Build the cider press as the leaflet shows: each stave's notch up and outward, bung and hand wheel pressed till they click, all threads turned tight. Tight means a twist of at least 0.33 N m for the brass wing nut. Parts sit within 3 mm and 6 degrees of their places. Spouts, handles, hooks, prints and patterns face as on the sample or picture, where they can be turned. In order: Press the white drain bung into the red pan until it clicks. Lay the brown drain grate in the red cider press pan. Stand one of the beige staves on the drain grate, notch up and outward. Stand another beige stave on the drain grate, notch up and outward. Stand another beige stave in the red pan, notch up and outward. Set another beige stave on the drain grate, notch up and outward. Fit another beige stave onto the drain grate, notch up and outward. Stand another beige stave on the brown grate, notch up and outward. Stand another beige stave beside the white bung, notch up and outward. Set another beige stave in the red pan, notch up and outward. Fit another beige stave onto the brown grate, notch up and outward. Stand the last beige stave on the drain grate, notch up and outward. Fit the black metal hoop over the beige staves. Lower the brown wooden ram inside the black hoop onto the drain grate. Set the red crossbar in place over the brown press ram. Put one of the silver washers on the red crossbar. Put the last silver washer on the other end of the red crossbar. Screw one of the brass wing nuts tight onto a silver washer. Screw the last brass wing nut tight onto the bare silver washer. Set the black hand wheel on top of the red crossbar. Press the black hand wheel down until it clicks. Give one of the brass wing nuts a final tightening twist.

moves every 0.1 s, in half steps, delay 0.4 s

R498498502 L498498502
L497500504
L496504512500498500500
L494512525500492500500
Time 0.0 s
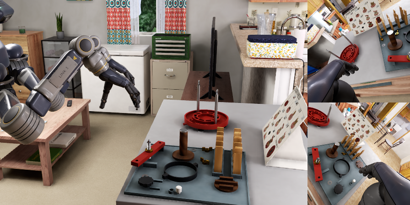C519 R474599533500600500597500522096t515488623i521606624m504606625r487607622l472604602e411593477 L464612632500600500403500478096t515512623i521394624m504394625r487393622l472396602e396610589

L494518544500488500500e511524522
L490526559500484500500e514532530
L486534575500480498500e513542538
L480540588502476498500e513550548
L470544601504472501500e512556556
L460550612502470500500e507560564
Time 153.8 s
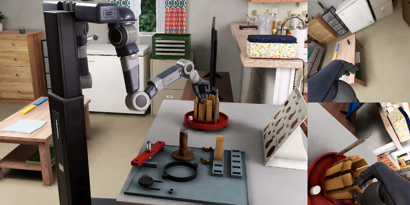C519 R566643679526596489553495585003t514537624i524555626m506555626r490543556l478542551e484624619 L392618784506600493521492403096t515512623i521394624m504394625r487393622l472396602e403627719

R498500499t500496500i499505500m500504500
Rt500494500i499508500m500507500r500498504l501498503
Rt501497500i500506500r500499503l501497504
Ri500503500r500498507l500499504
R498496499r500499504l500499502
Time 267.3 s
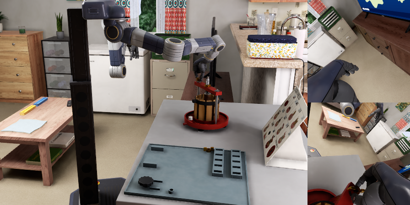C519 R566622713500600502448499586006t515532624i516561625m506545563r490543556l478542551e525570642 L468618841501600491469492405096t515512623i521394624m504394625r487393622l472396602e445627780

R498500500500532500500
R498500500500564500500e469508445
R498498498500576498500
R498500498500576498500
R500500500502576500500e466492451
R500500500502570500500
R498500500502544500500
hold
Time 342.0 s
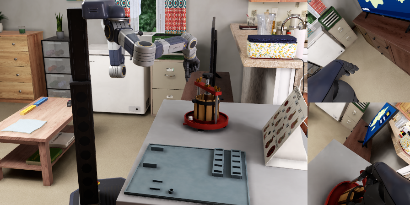C519 R547616689500600500527500596035t515512624i515582625m506543574r490540566l479539559e491568606 L468618841501600491469492405096t515512623i521394624m504394625r487393622l472396602e445627780

R498500500
hold
hold
hold
hold
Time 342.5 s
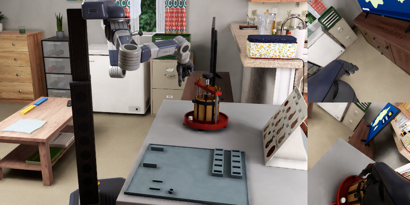C519 R539618680500600500527500596054t515500624i515594625m506543574r490540566l479539559e479571602 L468618841501600491469492405096t515512623i521394624m504394625r487393622l472396602e445627780

hold
hold
hold
hold
hold
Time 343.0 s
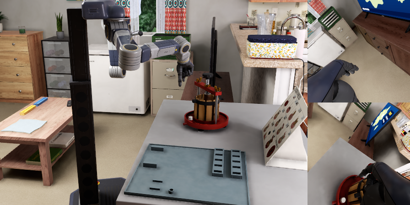C519 R539618680500600500527500596055t515499624i515594625m506543574r490540566l479539559e479571602 L468618841501600491469492405096t515512623i521394624m504394625r487393622l472396602e445627780

hold
hold
hold
hold
hold
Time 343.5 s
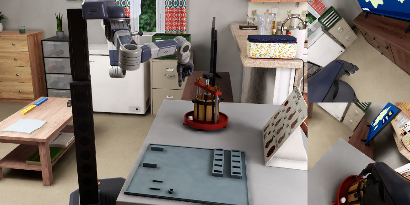C519 R539618680500600500527500596055t515499624i515594625m506543574r490540566l479539559e479571602 L468618841501600491469492405096t515512623i521394624m504394625r487393622l472396602e445627780

done
